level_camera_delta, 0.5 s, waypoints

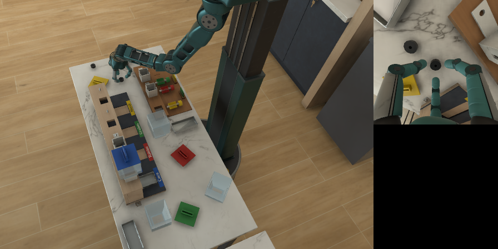R -283 1308 1169, 1 100 0, 62 0 -78, 44, tips 0 -31 153, 26 15 153, -26 15 152. Base. Camera 1347, 5 83 55, 100 -6 0

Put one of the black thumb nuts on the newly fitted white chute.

R500522500500500500501t500500500i501500500m500500501 B500500500
